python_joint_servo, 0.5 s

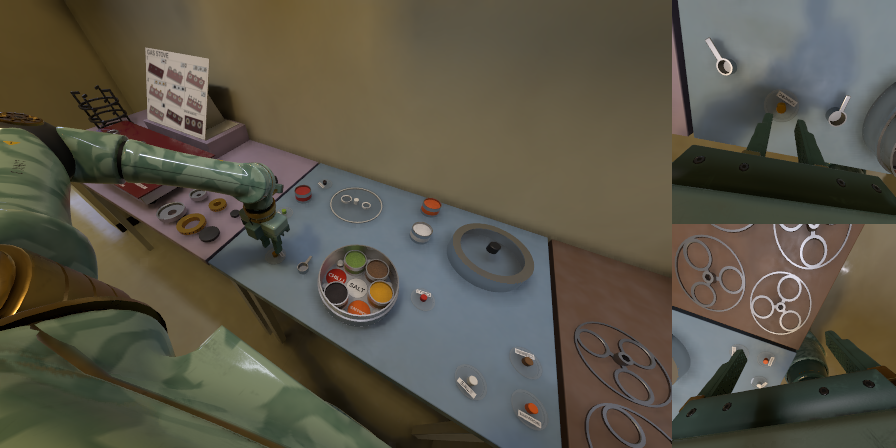R joints 118 88 -114 126 -125 107 -121, 339 -400 178, -1 0 -100, -82 -58 1, 110. L joints 104 75 -124 118 101 -79 67, 365 376 63, -1 1 -100, 0 -100 -1, 32. Torso joints 357. Base. Camera 128 40 553, 59 34 -73, 50 -87 0
right.servo_j([2.059, 1.544, -1.995, 2.204, -2.178, 1.865, -2.119])
right.gripper.move(0.110)
left.servo_j([1.809, 1.312, -2.158, 2.059, 1.770, -1.380, 1.168])
left.gripper.move(0.032)
torso.move(0.357)
base.move(0.000, 0.000, 0.000)

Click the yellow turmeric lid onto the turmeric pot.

left.servo_j([1.764, 1.303, -2.164, 2.027, 1.722, -1.325, 1.142])
